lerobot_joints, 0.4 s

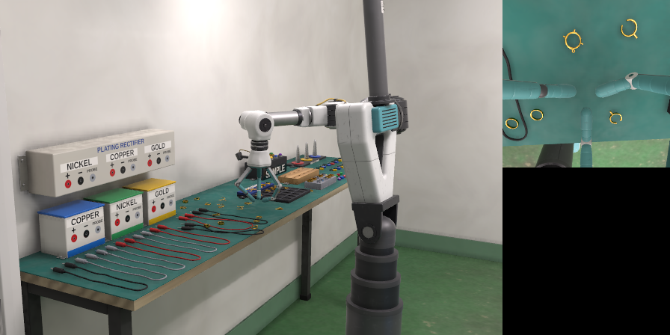R joints 90 44 -87 109 -97 90 2, 483 -119 13, 2 -2 -100, -46 -89 1, 27, tips 0 -21 168, 17 10 167, -17 10 167. Torso joints 263. Base. Camera -594 1526 542, 55 -81 -19, -83 -56 0
{"j1.pos": 89.6, "j2.pos": 43.8, "j3.pos": -87.5, "j4.pos": 108.6, "j5.pos": -97.4, "j6.pos": 90.1, "j7.pos": 2.0, "grip.pos": 16, "thumb_x.pos": 0.0, "thumb_y.pos": -20.6, "thumb_z.pos": 167.5, "index_x.pos": 17.2, "index_y.pos": 9.6, "index_z.pos": 167.3, "middle_x.pos": -17.0, "middle_y.pos": 10.0, "middle_z.pos": 167.3, "t1.pos": 262.7, "forward.pos": 0.0, "left.pos": 0.0, "turn_left.pos": 0.0}

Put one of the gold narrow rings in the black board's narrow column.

{"j1.pos": 88.1, "j2.pos": 35.1, "j3.pos": -87.2, "j4.pos": 112.6, "j5.pos": -97.5, "j6.pos": 90.7, "j7.pos": 14.4, "grip.pos": 16, "thumb_x.pos": 0.0, "thumb_y.pos": -20.9, "thumb_z.pos": 167.9, "index_x.pos": 18.0, "index_y.pos": 9.9, "index_z.pos": 167.1, "middle_x.pos": -17.9, "middle_y.pos": 10.4, "middle_z.pos": 167.8, "t1.pos": 262.7, "forward.pos": 0.0, "left.pos": -0.2, "turn_left.pos": 0.0}
